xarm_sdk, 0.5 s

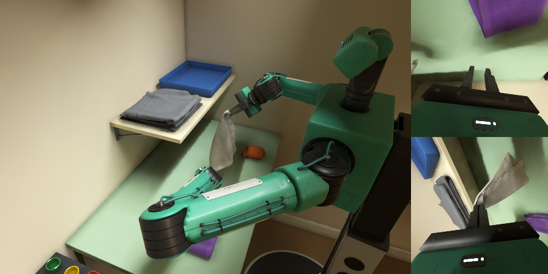R 485 -71 401, 71 3 -70, -70 8 -71, 2. L 504 221 140, 51 -14 -85, 26 97 0, 26. Base. Camera 63 836 953, 43 -71 -56, -85 -53 2
right.set_servo_cartesian([484.9, -71.0, 401.1, -134.7, 4.2, -92.1])
right.set_gripper_position(18)
left.set_servo_cartesian([504.5, 221.4, 139.6, 180.0, 31.9, 165.0])
left.set_gripper_position(199)
base.move(0.0, 0.0, 0.0)

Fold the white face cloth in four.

right.set_servo_cartesian([484.8, -70.7, 401.3, -134.6, 4.1, -92.1])
right.set_gripper_position(0)
